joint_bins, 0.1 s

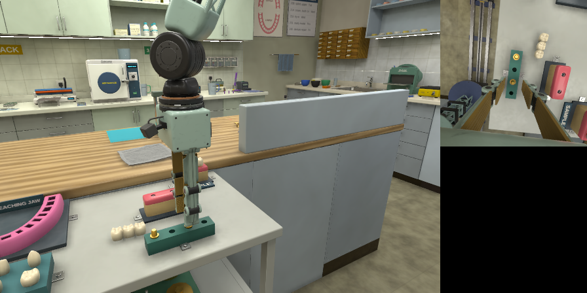R joints -46 37 117 -1 25 137, 504 486 80, 2 0 -100, 100 -1 2, 51. Torso joints 165. Camera -17 657 408, 85 -43 -31, -45 -89 -1

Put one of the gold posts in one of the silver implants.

128 129 129 128 126 128 74 128
